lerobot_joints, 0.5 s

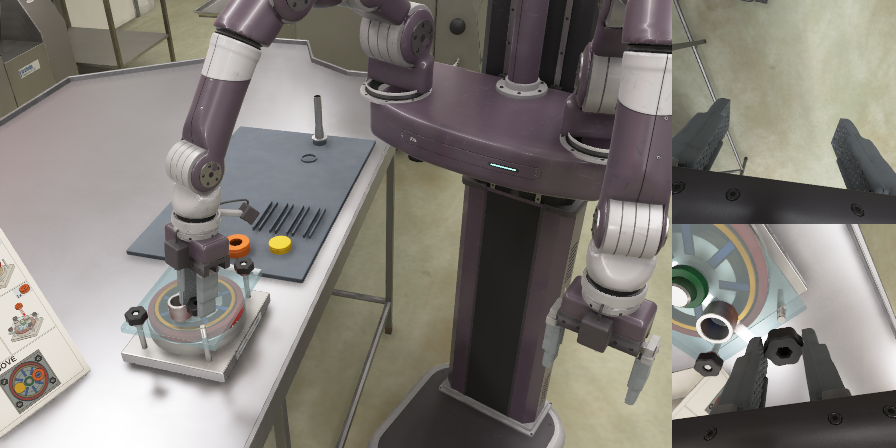R joints 5 43 27 76 0 24 -1, 548 -231 961, 17 -1 -99, 8 100 0, 34. L joints 21 26 27 108 0 19 -21, 377 312 993, 0 0 -100, 0 100 0, 94. Torso joints 828. Base. Camera 1026 430 1630, -64 -52 -56, -61 79 -3
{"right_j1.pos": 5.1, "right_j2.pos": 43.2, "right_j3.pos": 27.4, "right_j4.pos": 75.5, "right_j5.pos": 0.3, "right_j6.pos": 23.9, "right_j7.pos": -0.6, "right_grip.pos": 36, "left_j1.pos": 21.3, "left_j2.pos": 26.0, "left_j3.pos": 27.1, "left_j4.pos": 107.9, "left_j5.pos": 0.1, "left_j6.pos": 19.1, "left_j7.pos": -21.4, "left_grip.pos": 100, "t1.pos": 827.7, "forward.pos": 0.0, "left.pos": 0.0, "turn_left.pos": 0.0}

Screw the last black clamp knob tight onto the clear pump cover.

{"right_j1.pos": 5.1, "right_j2.pos": 46.1, "right_j3.pos": 28.3, "right_j4.pos": 74.1, "right_j5.pos": 0.3, "right_j6.pos": 21.2, "right_j7.pos": -0.7, "right_grip.pos": 0, "left_j1.pos": 21.3, "left_j2.pos": 25.9, "left_j3.pos": 27.1, "left_j4.pos": 108.0, "left_j5.pos": 0.1, "left_j6.pos": 19.0, "left_j7.pos": -21.4, "left_grip.pos": 100, "t1.pos": 827.8, "forward.pos": -0.2, "left.pos": 0.0, "turn_left.pos": 0.0}
